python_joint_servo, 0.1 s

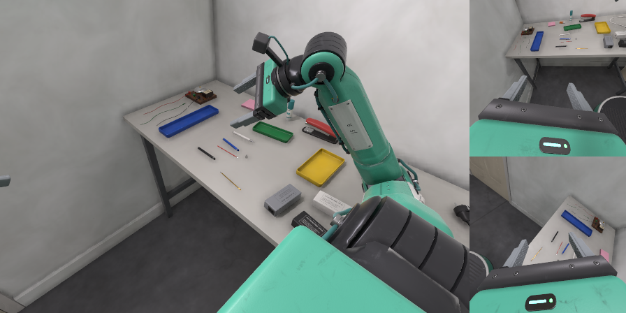R joints 8 58 35 137 -102 93 -19, 453 -414 301, 75 23 -62, 57 -69 44, 86. L joints 64 29 -44 95 -88 68 -45, 662 32 273, 19 -83 -52, -96 -4 -29, 85. Torso joints 554. Camera 114 -61 573, 53 -53 -66, -71 -71 0
right.servo_j([0.139, 1.015, 0.618, 2.388, -1.784, 1.625, -0.331])
right.gripper.move(0.086)
left.servo_j([1.125, 0.514, -0.768, 1.650, -1.536, 1.195, -0.789])
left.gripper.move(0.085)
torso.move(0.554)

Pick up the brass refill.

right.servo_j([0.072, 0.995, 0.607, 2.395, -1.836, 1.611, -0.507])
right.gripper.move(0.082)
left.servo_j([1.128, 0.470, -0.788, 1.640, -1.555, 1.178, -0.898])
left.gripper.move(0.079)
